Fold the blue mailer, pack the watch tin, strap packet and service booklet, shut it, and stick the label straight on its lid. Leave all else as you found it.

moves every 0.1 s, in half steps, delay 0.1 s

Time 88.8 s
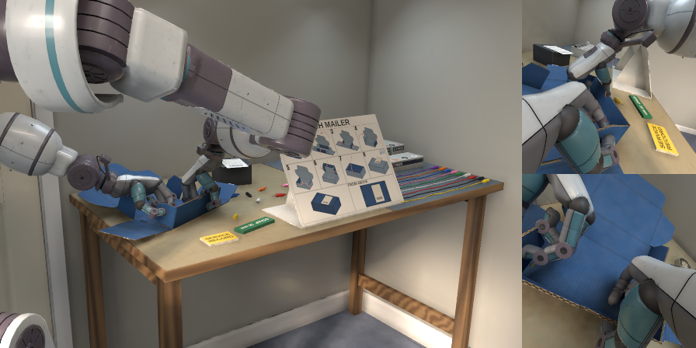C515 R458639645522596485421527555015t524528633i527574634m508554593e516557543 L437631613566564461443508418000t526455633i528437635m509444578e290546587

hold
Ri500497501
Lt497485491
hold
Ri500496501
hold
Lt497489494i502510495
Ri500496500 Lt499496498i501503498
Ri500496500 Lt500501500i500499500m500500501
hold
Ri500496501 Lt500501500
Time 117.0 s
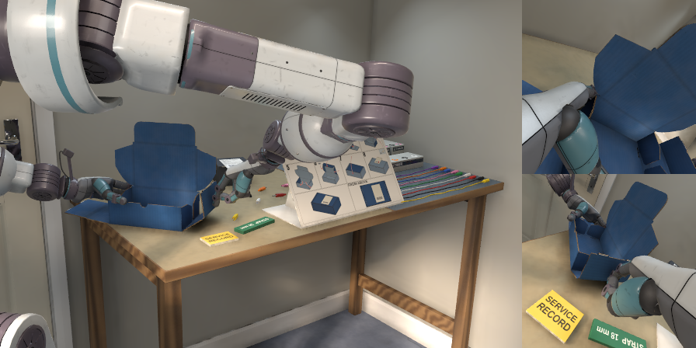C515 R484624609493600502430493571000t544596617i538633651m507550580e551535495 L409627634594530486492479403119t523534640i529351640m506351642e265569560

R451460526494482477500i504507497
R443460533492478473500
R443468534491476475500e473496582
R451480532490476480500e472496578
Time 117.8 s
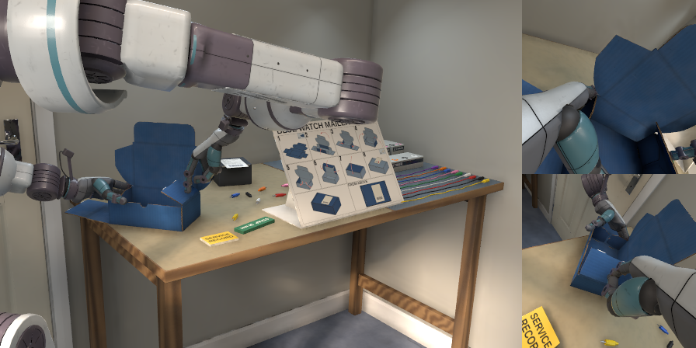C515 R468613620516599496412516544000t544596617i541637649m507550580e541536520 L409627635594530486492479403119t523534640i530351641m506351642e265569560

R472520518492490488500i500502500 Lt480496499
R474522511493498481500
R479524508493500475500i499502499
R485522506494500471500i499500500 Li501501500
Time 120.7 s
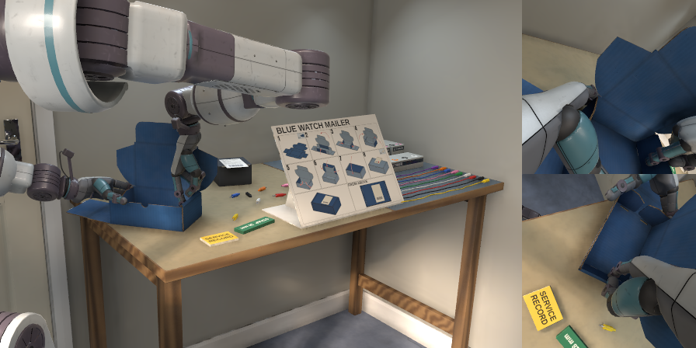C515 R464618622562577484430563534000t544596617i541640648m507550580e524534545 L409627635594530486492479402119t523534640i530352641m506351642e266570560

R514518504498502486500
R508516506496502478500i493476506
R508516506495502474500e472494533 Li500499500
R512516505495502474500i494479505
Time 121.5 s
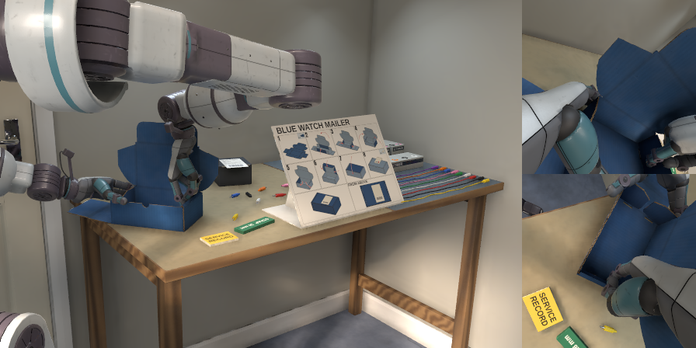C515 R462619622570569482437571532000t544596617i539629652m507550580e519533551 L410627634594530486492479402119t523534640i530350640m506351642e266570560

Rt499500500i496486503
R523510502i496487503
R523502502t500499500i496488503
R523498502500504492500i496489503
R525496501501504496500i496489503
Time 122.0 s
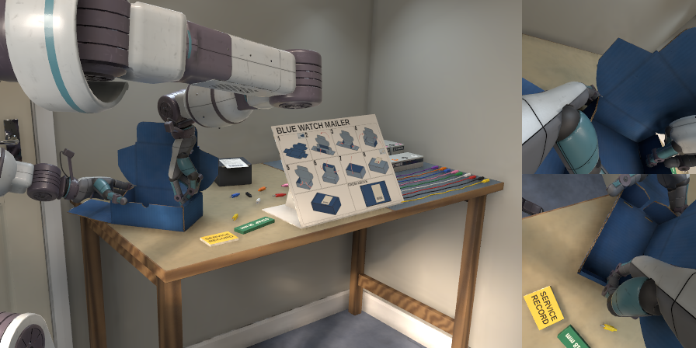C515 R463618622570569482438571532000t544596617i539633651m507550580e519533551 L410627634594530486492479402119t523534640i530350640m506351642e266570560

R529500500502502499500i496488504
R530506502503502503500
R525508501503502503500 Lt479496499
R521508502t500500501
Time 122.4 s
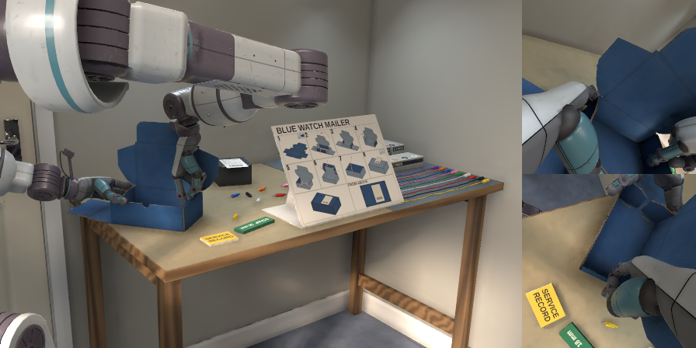C515 R465618622566573483435568534000t544596616i541640648m507550580e523533547 L410627634594530486492480402119t523534640i530351640m506351642e266570560

hold
hold
R518514503501502498500i495481506
R518520503500502500500i495480506
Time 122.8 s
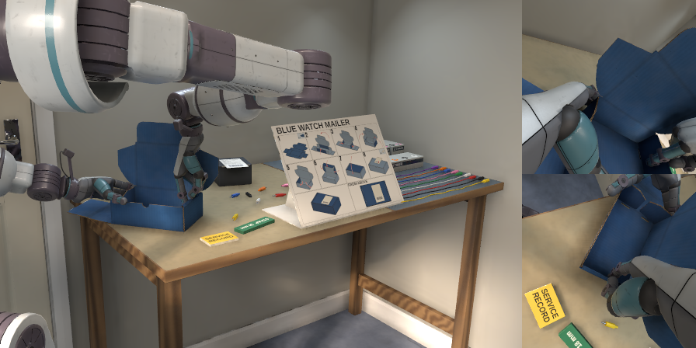C515 R466618622565574484433566534000t544595617i541640648m507550580e524533546 L410627634594530486492480402119t523534640i530351640m506351642e266570560

R517522501500502500500t500501500i494479506
R517526501t500501500i494479506
R515528502500502492500i494478506
R515530502499502488500t500502500 Lt479495499i500501500
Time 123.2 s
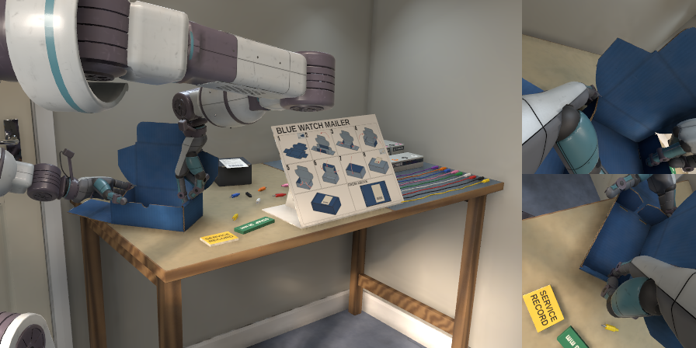C515 R466619622561577484430563534000t544594617i540638649m507550580e525534545 L410627634594530486492480402119t523534640i530350640m506351642e266570559

R513530503i494478506
Rt500503500 Lt479496499
Rt501504500
R515526502500502485500i495478506
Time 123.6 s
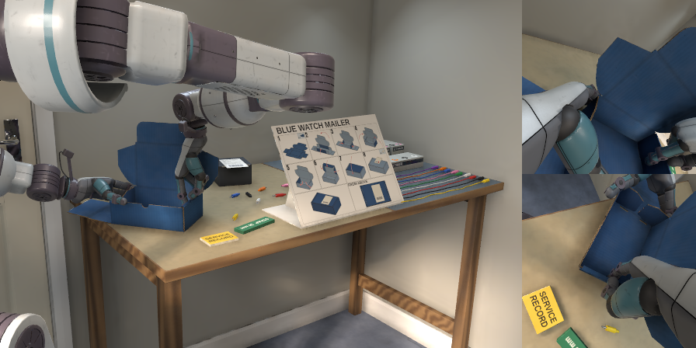C515 R466619622561578484430562534000t544594616i540637649m507550580e524534545 L409627634594530486492480402119t523534640i530350640m506351642e266570559

Li499502502
Rt501505500i495477506
Li499503501
R511528503 Li499503501
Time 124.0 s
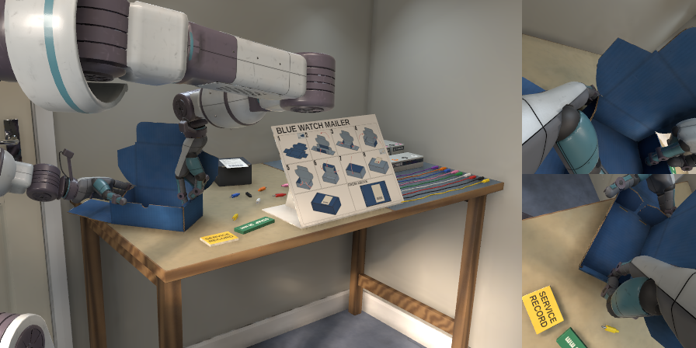C515 R466619622561578484430562535000t544595616i540638649m507550580e525534544 L409627634594530486492480402119t522534640i530351640m506351642e266570559

R507528504i495476506
R505532505t501505499
R505534505t501506499
Li500502502
Rt501507498
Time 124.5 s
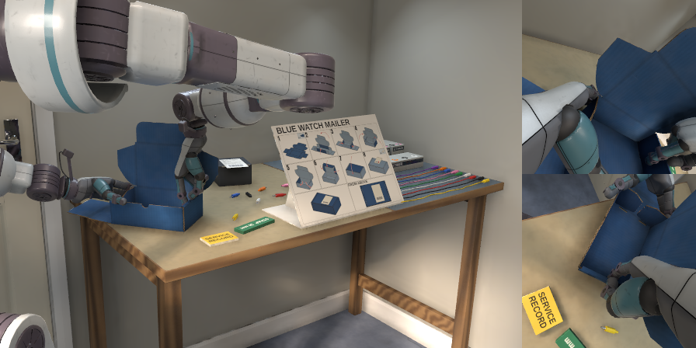C515 R465619622561578485429562535000t544593618i540635650m507550580e524535545 L409627634594530486492480402119t522534640i529351640m506351642e266570559

Rt500508497 Lt479495500
hold
Rt500509496
Ri496479505 Li500504502
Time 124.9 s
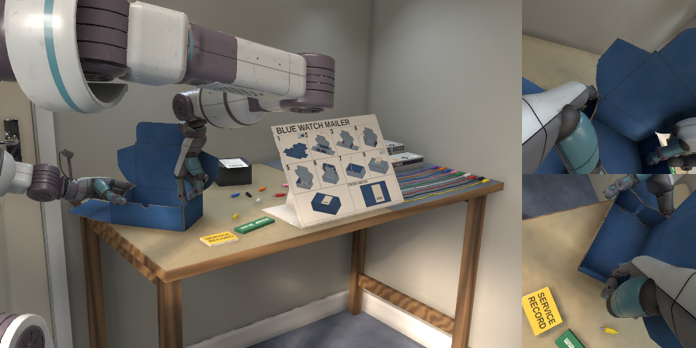C515 R465619622560578485429561535000t544594618i539635650m507550580e525535545 L409627634594530487492480402119t522534640i530350641m506351642e266570559

Rt501510495i496480505 Lt479494500
hold
Li500504501
hold
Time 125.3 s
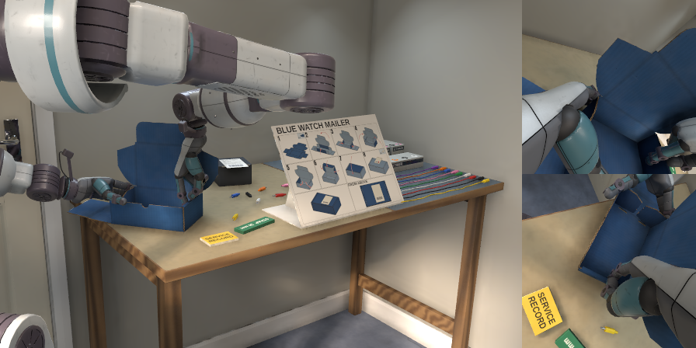C515 R464621622561578485429562535000t545602614i538631651m507550580e524535545 L409627634594530486492480402119t523534640i530352641m506351642e266570559

Rt500505497i498485504
R517502502t499502499i498486503 Li499500500
R515486500t499500500i498487503
R499480496506510500500t499495503i498488503e512484490 Li500499500
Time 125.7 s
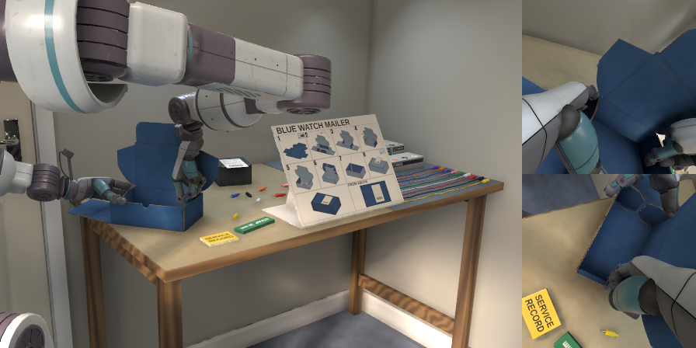C515 R464620622563576484432565535000t545605612i540631651m507550580e523535546 L410627634594530486492480402119t523533640i530353641m506351642e265570559

R481482493518518514500t500494504i497489503 Li500498500
R474498482524526520500t500495503i498490502 Li500498499
R475514476524530520500t500498500i500498500
R473522478518532520500t500496502i502512497
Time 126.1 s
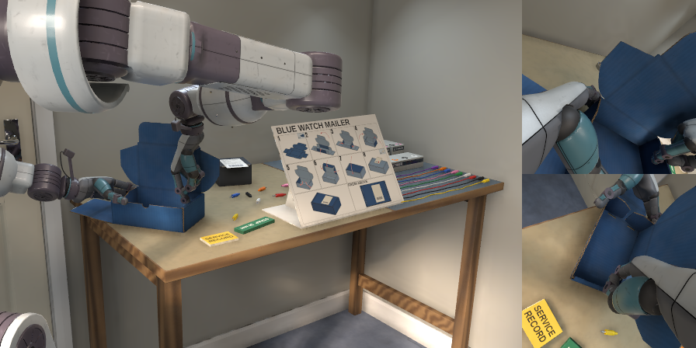C515 R460617619553584486432551553000t544599616i537619654m507550580e530535538 L410627634594530486492480402119t522533641i530352641m506351642e266570559

R472526483510534520500i503514497
R472528487501536518500i502513496 Lt479496499
R475528490492538517500i501506498
R473528493488540518500e494518502
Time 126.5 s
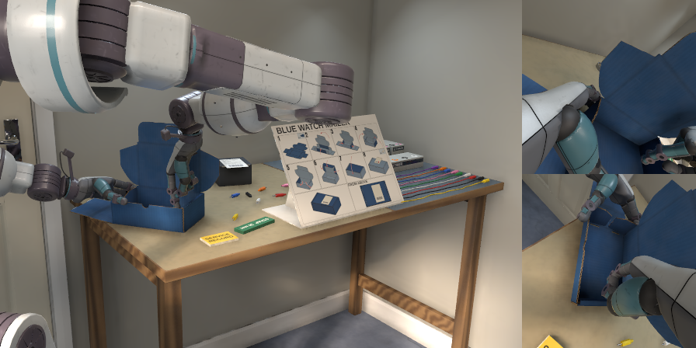C515 R454622615536591480443539572000t544596617i540634650m507550580e532540533 L410627634594530486492480402119t522533640i530351640m506351642e266570559

R474530495488540518500
R478532496491530513500
R485532498494518508500 L497522503
R492534500497510505500 L475506509
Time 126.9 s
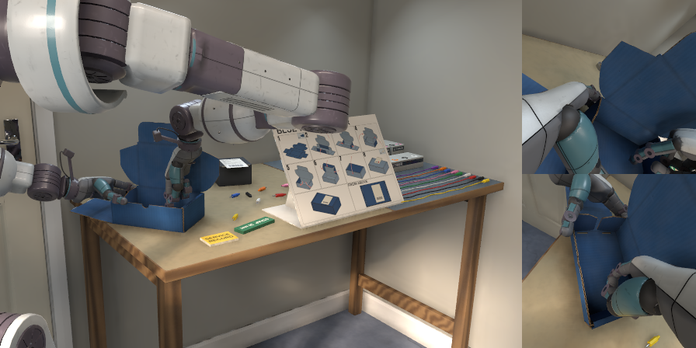C515 R448627613519592466458539582000t544596617i540636650m507550580e530544534 L410627634594530486492480402119t522534640i530351640m506351642e265570559

R497536503 L447484517
R500528500 L419478523512502497500
R501526498i500504498 L407484524509502504500t490497499
Ri501506498 L403486525507502510500t513503501
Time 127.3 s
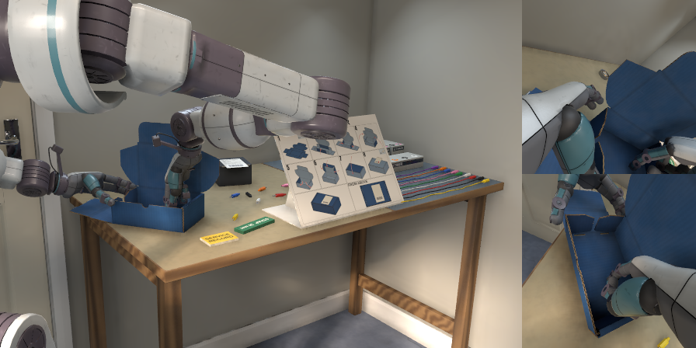C515 R447630613515593468459536584000t544596617i539631651m507550580e531546532 L397623637594531487492484402119t502529640i530351640m506351642e256562556

R503524497i502507497 L405488524504500513500t517504500
L436496516503500510500t517505500
Ri501509497 L475502507
Ri501508497
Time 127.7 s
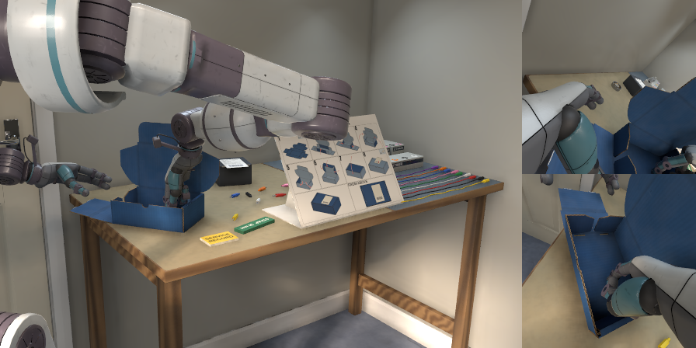C515 R447630613515594468459535584000t544596617i539631651m507550580e531546532 L380620641591539488493486401119t519532641i530351640m506351642e249552556

hold
Ri502509497 Lt501500500
hold
Ri502510497 L499506502
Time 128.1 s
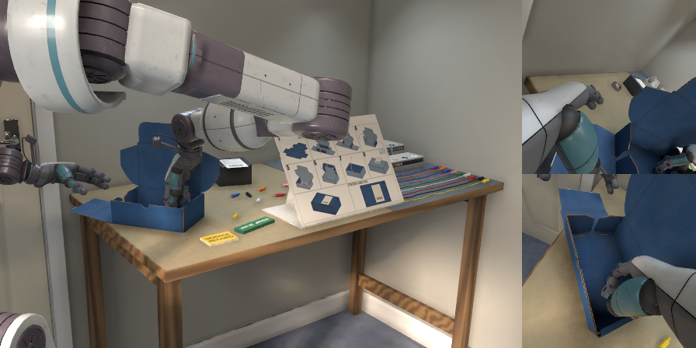C515 R447630613514594468459535584000t544596617i540631651m507550580e531546531 L381620641591539488493486401119t521534640i530351640m506351642e249552556

Ri502511497 L499508504
Ri502512496 L499508504
Ri502514495
hold
Ri502515494
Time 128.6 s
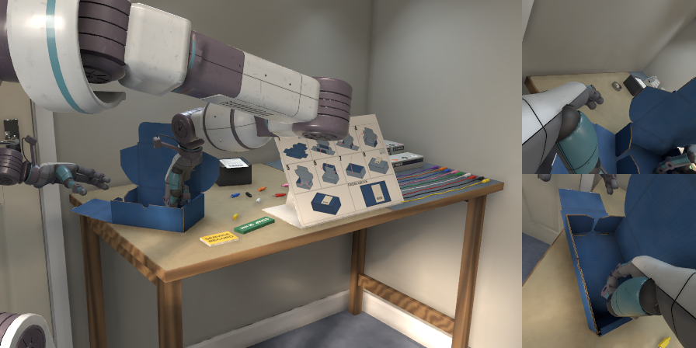C515 R447630613514594469459535584000t544596617i540632651m507550580e531546531 L380620641591539488493486401119t521534640i530351640m506351642e249552556

Lt503498501i501499500
Lt533478508i502492496m500495500
Ri502514493 Lt567442503i504484491m500482497
Ri502515493 Lt576407482i505483488m500471492
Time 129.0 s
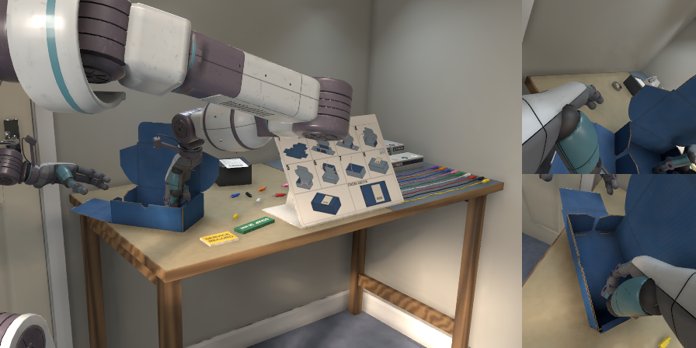C515 R447630613514594469459534584000t544596617i540635651m507550580e531546531 L380621641591539488493486401119t541522646i531346638m506347642e249552556

Lt544387456i506481484m500469486
Ri502512494 Lt490393448m501481489
Ri502508495 Lt470430462i502492492
Ri502507496 Lt474469484i501498498m501500500
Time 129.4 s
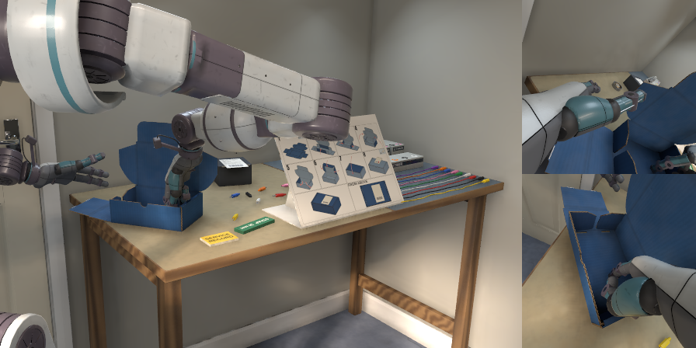C515 R447630613514594469459534584000t544596617i540641648m507550580e531546531 L380621641591539488493486401051t597390597i537324621m506313628e249552556

Ri502506497 Lt489498506i501507508m500522517
Ri502507497 Lt490512517i503516516m500584526
Ri502506497 Lt481520523i502531524m501627485
Ri501504498 Lt470524518i502531521m501605438
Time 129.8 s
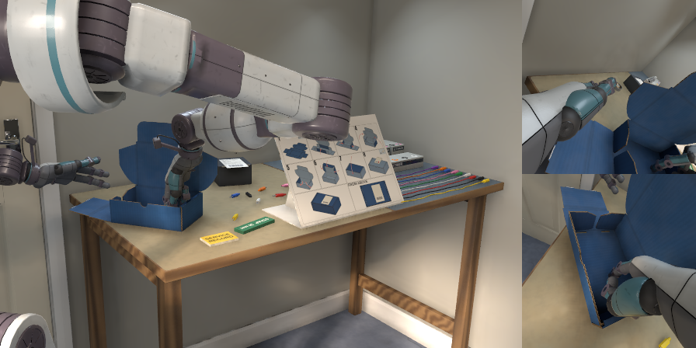C515 R447630613514594469459534584000t544596617i541641648m507550580e531546531 L380621641591539488493486401009t573382604i540335632m506371655e249552556

Ri501503498m500501500 Lt475517509i500523513m502550430
Lt486509504
Ri501503499 Lt495504501m500501488
Ri501504499 Lt499502502m500500496
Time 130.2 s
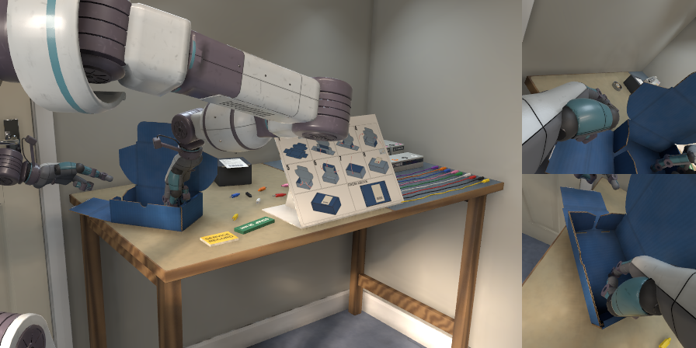C515 R447630613514594469459534585000t544596617i541640647m507551580e531546531 L380621641591539488493486401000t545402617i540363649m508450583e249552556

Rm500499500 Lt499502500i500501500
Ri501501500 L501504504501500502500
Ri501500500 L499504504501498502500m500500499
L500504506502498501500
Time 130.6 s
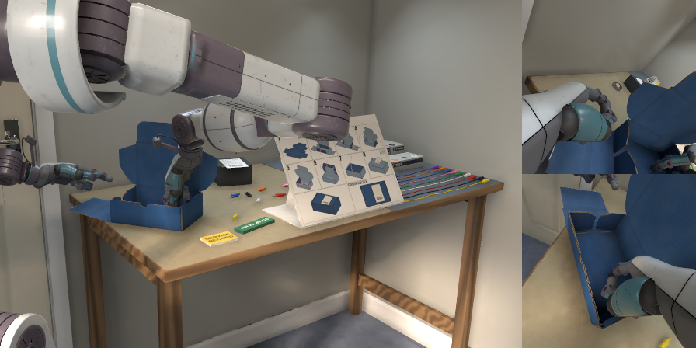C515 R447630613514594469459534585000t544596617i541640648m507550580e531546531 L380621641591540489493487401000t544404618i540364649m508450581e249552556

Ri501500500 L498504507507498502500
Ri500499500 L498502509509496504500
Ri500498501 L496506509508496506500
L494506510508496508500
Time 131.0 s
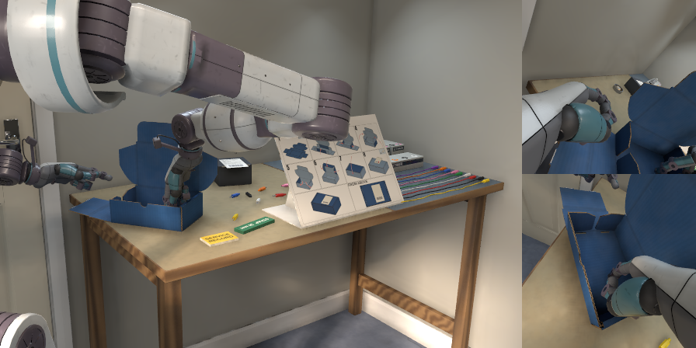C515 R447630613514594469459534585000t544596617i541639648m507550580e531546531 L380621642590542493496491400000t544404618i540364649m508450580e249555553

Ri500497501 L491508511511494509500e497530476
L488512508511494509500e497540468
Ri500497501 L483516507510496512500e497538468
Ri500496502 L481514505510496514500e497534468
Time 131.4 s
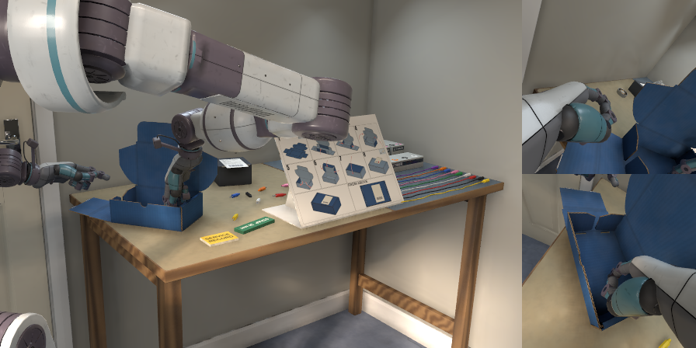C515 R447630614514594469459534585000t544596617i540639648m507550580e531546531 L377623644587549499500499400000t544404618i540364649m508450580e248561548

L478518502509496516500e496534464
Ri500495502 L475520499507498517500e496534462
L472524495505500517500e494534462
Ri500495502 L469524492505502517500e493532460
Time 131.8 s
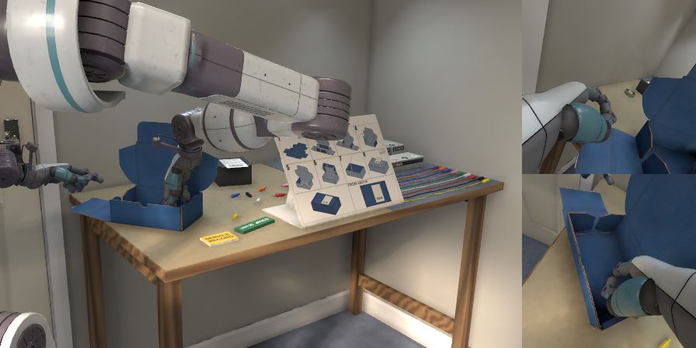C515 R447630614514594469459534585000t544596617i540638649m507550580e531546531 L371627644580560504501505400000t544404618i540364649m508450580e247568541

Ri500494502 L468524488505504517500e493530458
L467520484504506515500e493526460
L467522480502508516500e493524460
Ri500494502 L467518480502510516500e494522462
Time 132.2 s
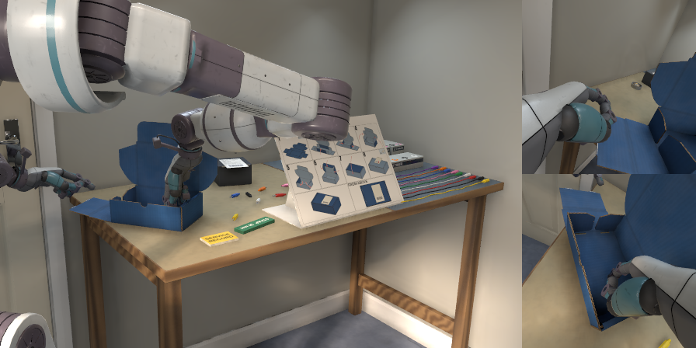C515 R446630614514594469459534585000t544596617i540638649m507550580e531546531 L363632640572570503496508400000t544404618i540364649m508450580e245574532

L472516481502510514500e495518466
Ri499493503 L474516480501510512500e495514468
L474512480503510510500e496512470
L476510482502510508500e494510472
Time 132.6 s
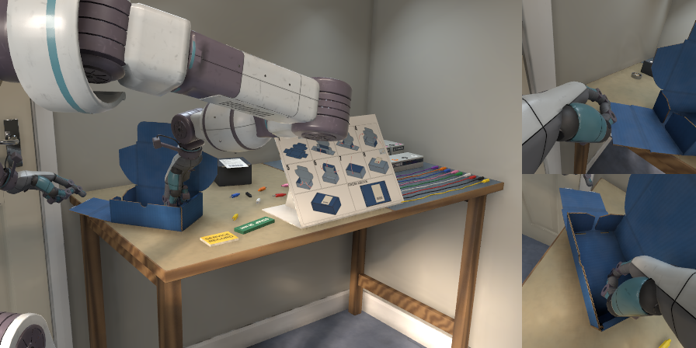C515 R446630614514594469459534585000t544596617i540638649m507550580e531546531 L357635636566575499489509401000t544404618i540364649m508450580e244577525

Ri499492503 L481510483500508506500e496508478
L486506487499508504500e498506484
L492504492501506504500e497504488
L495504495e498504492
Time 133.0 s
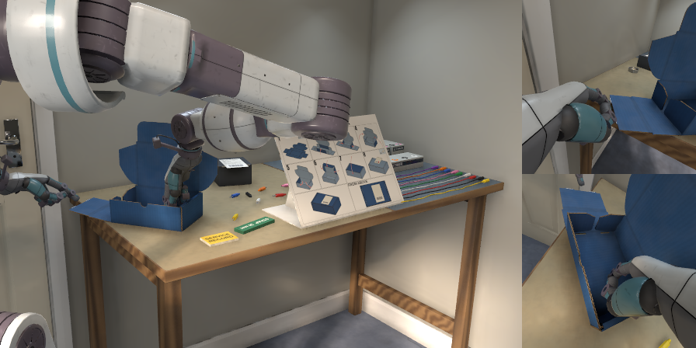C515 R446630614514594469459534585000t544596617i540637649m507550580e531546531 L353636632562578496482509402000t544404618i540364649m508450580e243579521

Le499502496
Ri500492503
Ri499491503
hold
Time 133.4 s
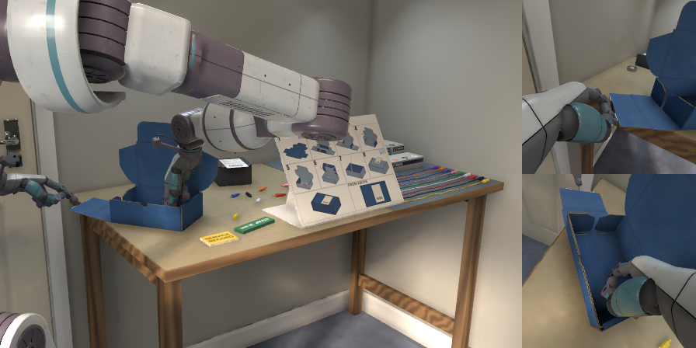C515 R446630614514594469459534585000t544596617i540637650m507550580e531546531 L352637631562578496482509402000t544404618i540364649m508450580e243579520

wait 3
L502498499
Ri499491503
hold
hold
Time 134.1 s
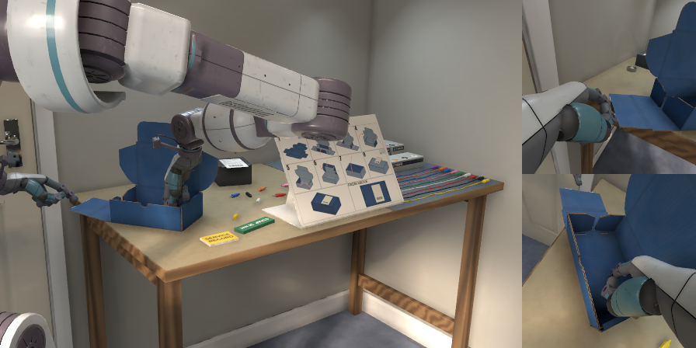C515 R446630614514594469459534585000t544596617i540637650m507550580e531546531 L352636631562578496482509402000t544404618i540364649m508450580e243579520

Ri499490502 L502534508501500502500
L507562510501500504500
L521554502503502503500
Ri499489504 L532524495505506503500
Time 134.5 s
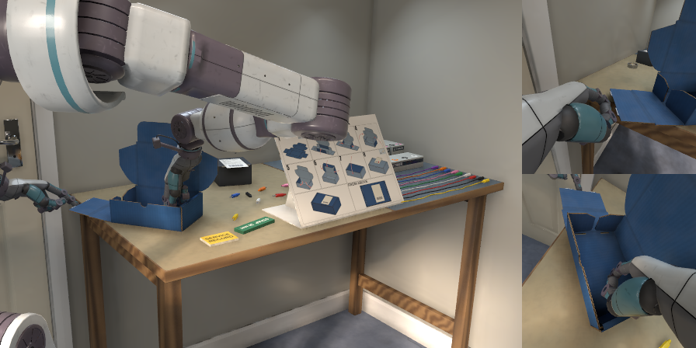C515 R446631614514594469459534585000t544596617i540637649m507550580e531546531 L353644632561579496482510402000t544404618i540364649m508450580e247583521

Ri499489504 L526496495512512507500
Ri499488504 L517474501518518514500
Ri500490503 L519462503522522521500
L524458504526526526500
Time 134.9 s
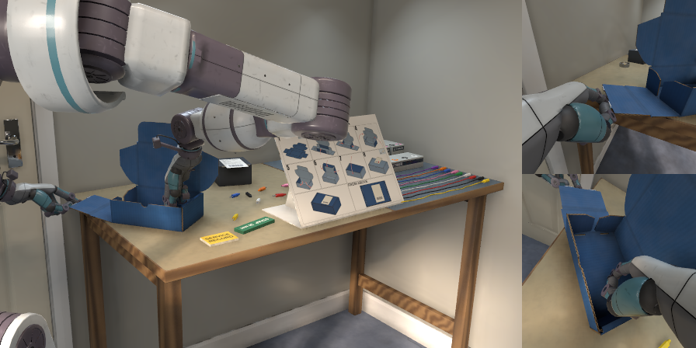C515 R446630614514594469459534585000t544596617i539633650m507550580e531546531 L358642632555584499471518406000t544403616i540364649m508450580e247581523

L528456503525530528500t501501501
L528450505521530530500
L531448506516530529500
Ri500494502 L535446505512532530500
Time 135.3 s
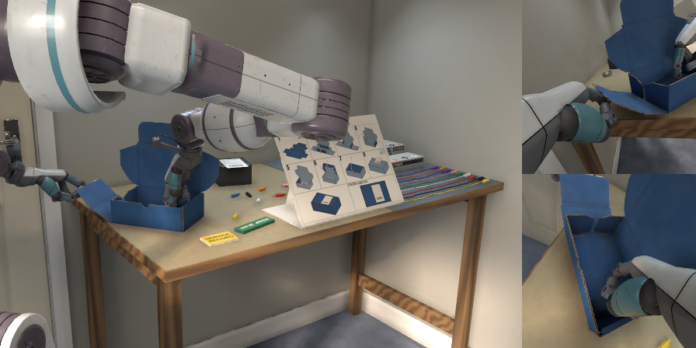C515 R446630614514594469459534585000t544596617i539632650m507550580e531546532 L363633633537593505448525418000t545404617i540364649m508450580e247576532

L539444506509536533500
Ri501495502 L544444509508538535500i501500500
Ri501496502 L547448512505540534500
L547456514503544532500
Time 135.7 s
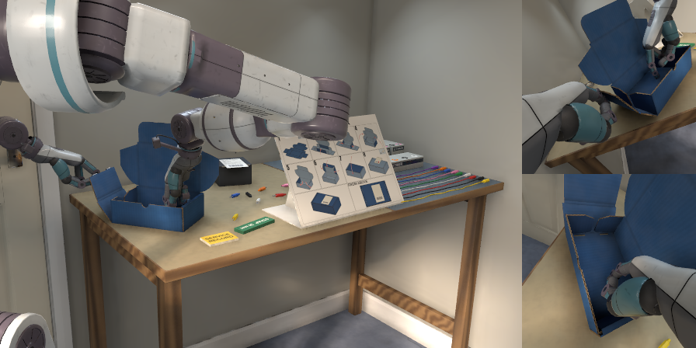C515 R446630614514594469459534585000t544596617i539632650m507550580e531546531 L370621634514599506424515437000t545405617i540364650m508450580e254570548

Ri501498502 L550466515501546533500
Ri501499501 L551474519498546532500i501499500
L548484522495546528500
L542492524494544522500
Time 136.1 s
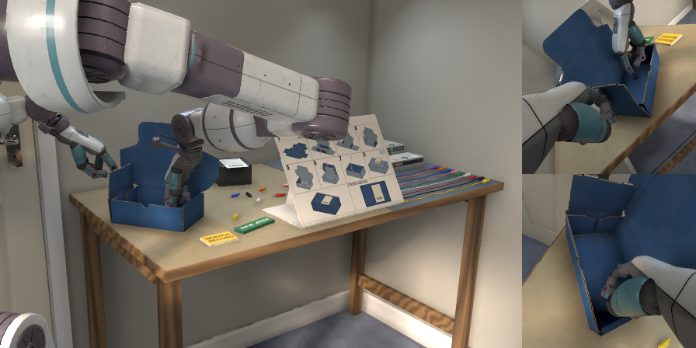C515 R447630614514594469459534585000t544596617i539633651m507550580e531546531 L379614637492600505406495466000t545405617i540365650m508450580e268564566

L537502523492544517500
Ri502499500 L537514521494542514500i503495498
L536520517496536516500i504494498
Ri502500500 L534522511497530519500i504493498
